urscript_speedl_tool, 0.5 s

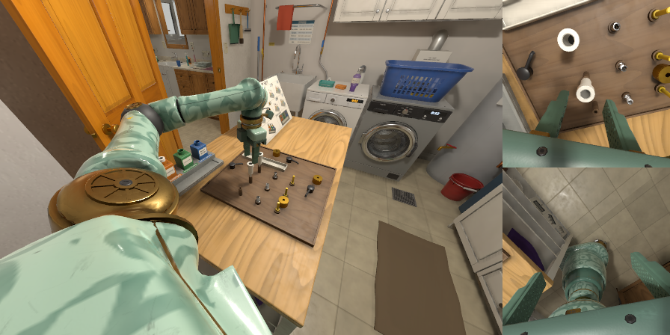R 354 229 22, 0 100 0, 58 0 -82, 110. L -2 349 491, -1 100 0, 51 1 -86, 45. Base. Head 55 39. Camera 489, 0 63 78, 100 0 0

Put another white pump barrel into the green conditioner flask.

speedl(in_tool([0.000, 0.000, 0.000, 0.00, 0.00, 0.00]), a=5) # right
rq_move(0) # right
speedl(in_tool([0.000, -0.001, 0.024, 0.00, 0.00, 0.00]), a=5) # left
rq_move(151) # left
set_base([0.000, 0.000, 0.000])
set_head([0.00, 0.00])
